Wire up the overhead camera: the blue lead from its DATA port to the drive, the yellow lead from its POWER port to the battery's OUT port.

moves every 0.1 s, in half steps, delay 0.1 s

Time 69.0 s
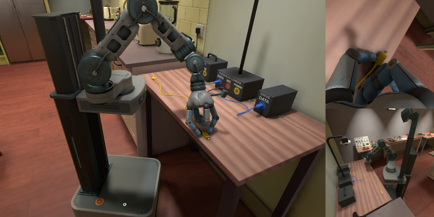C531 R539615405515587452404500471030t500476657i477500594m500524658r516500622e480510436

R500500500
hold
hold
hold
hold
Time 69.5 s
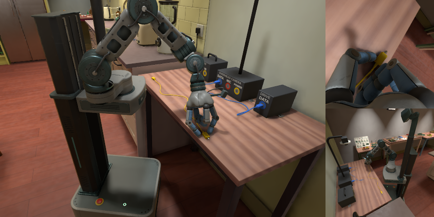C531 R539615405515587452404500471030t500476657i477500594m500524658r516500622e480510436

hold
R500498500
hold
R500498500
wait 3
Rt500509500m500492500
hold
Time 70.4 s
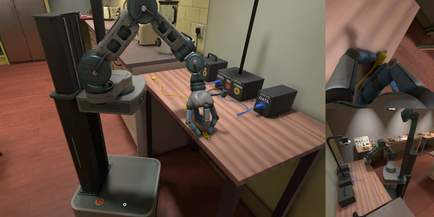C531 R539615405515587452404500471029t500476658i477500594m500524658r516500622e479510436

Rm500492500
Rt500502500m500495500
Rt500502499m500492499
Rt500503499m500490498
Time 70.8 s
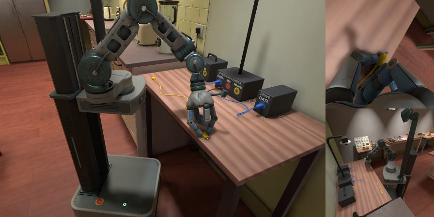C531 R539615405515587452404500471016t500483658i477500594m500517659r516500622e479510436

Rt500504498m500488496
Rt500506497m500487494
Rt500507496m500487493
Rt500509496m500490494
hold
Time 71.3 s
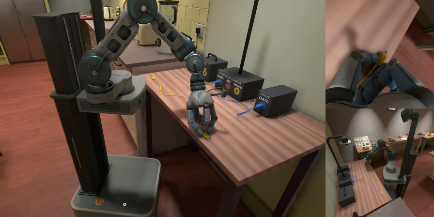C531 R539615405515587452404500471013t500482658i477500594m500514659r516500622e479510436

hold
R500486500
R501468504500498500500
R506450519500484500500
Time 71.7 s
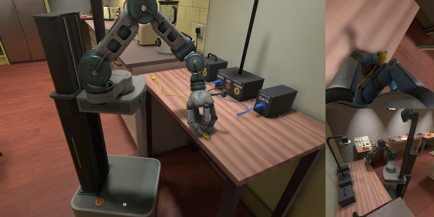C531 R539613405515587452404500470014t500484658i477500594m500516659r516500622e478508436

R514442540500468500500
R525454562500450500500
R532474577500438500500
R533490583500432500500
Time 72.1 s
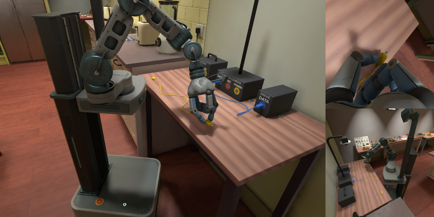C531 R543603415528587458417500445014t500484658i477500594m500516659r516500622e470502436

R533496585500432500500
R533498585500432500500
R535500583500430500500
R535500583502430500500
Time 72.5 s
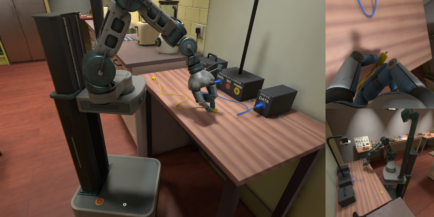C531 R551602434544586477455499411014t500484658i477500594m500516659r516500622e469500437

R535500583502432500500
R539500582502432500500
R543500583502432500500
R556502585502436500500
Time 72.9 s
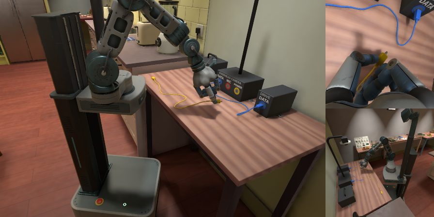C531 R559602453550587502504500400014t500484658i477500594m500516659r516500622e474501436

R567504582500444500500
R575508571500460500500
R574508554502478500500
R558506535502490500500
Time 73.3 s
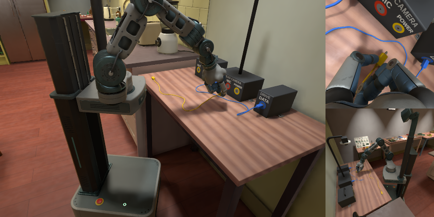C531 R573603470546587519539500408014t500484658i477500594m500516659r516500622e489506438

R538504519
R518502507
hold
hold
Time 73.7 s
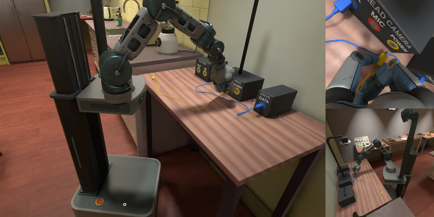C531 R580604474545587521542500409014t500484658i477500594m500516659r516500622e494508440

R500500500
hold
R507500503
R515502505502500498500
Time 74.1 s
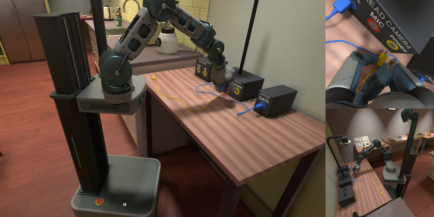C531 R581604474546586521542500409014t500484658i477500594m500516659r516500622e494508440

R518504507501500496500
R516502507501500496500
R513500505
R511500504
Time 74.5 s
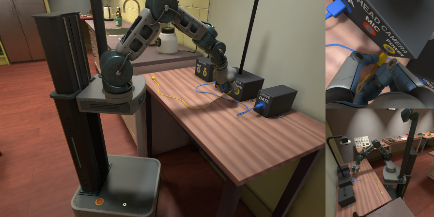C531 R584604475548585522542500409014t500484658i477500594m500516659r516500622e496510441

R509500504
R507500503
R504500501
R504498501
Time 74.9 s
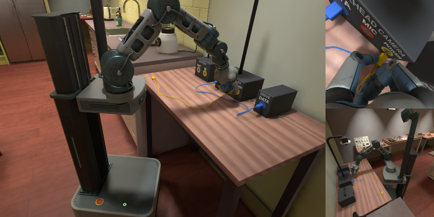C531 R586605476548585522542500409013t500484658i477500594m500516659r516500622e498510441

hold
hold
R502500502
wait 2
R502504502
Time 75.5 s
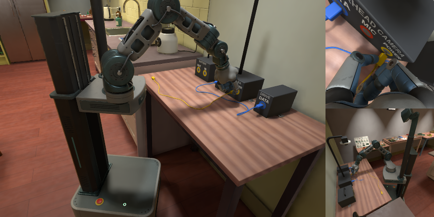C531 R586604476548585522542500409013t500484658i477500594m500516659r516500622e498510441

hold
R505498503
R507492503
R505498503
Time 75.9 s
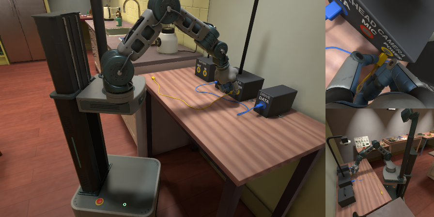C531 R586604476548585522542500409013t500484657i477500594m500516659r516500622e498510441

R505506503
R505502503
R507494503
R505498505
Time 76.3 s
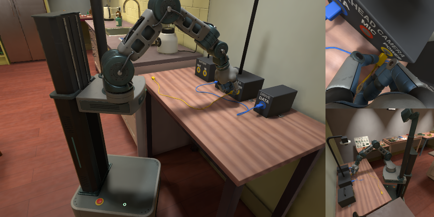C531 R586604476547585522542500409013t500484657i477500594m500516659r516500622e498510441

R505506503
R505502503
R507496505
R507500505
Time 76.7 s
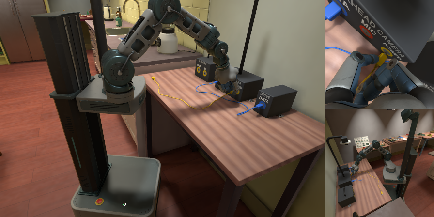C531 R586604476547585522542500409013t500484657i477500594m500516659r516500622e498510441

R505506503
R505502503
R507494505
R507498505
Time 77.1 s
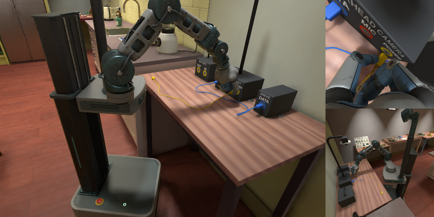C531 R586604476547585522542500409013t500484657i477500594m500516659r516500622e498510441

R505506503
R507504503
R507496505
hold
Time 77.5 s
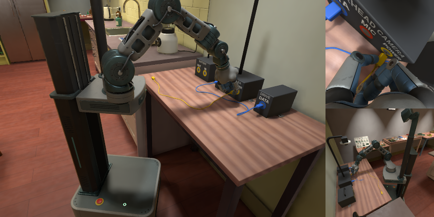C531 R586604476547585522542500409013t500484657i477500594m500516659r516500622e498510441

R507502503
hold
hold
hold
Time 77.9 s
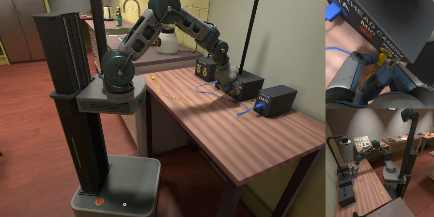C531 R586604476547585522542500409013t500484657i477500594m500516659r516500622e498510441

R505504503
hold
R507500505
R509494504
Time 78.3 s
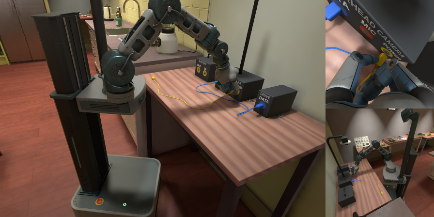C531 R586605476547585522542500409013t500484657i477500594m500516659r516500622e498510441

R507498505
R507506503
R507502503
R509496504
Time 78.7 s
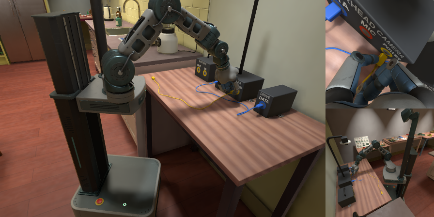C531 R586605476547585522542500409013t500484657i477500594m500516659r516500622e499510441

R507498505t500500501m500496497
R507506503m500494496e502508502
R507502503m500491495e498510500
R507494503t500502499m500490495
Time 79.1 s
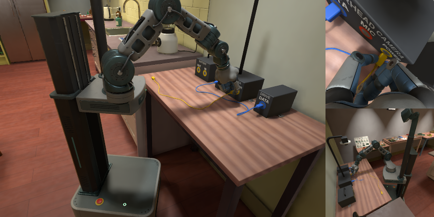C531 R587605476547585522542500409014t500482659i477500594m500515657r516500622e498511441

R507498503t500504497m500489495
R505508503t500507496m500489496
R507502503
R507494503t500504499m500500501
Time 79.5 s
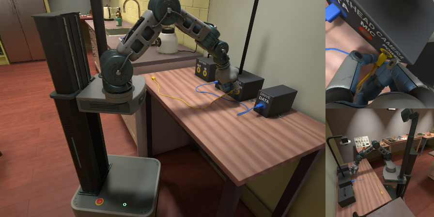C531 R587605476547585522542500409013t500481658i477500594m500513657r516500622e498511441

R507498503t500506499m500501501
R505506503t500509498
R505504503t500510497m500498499
R507496503t500508496m500494496
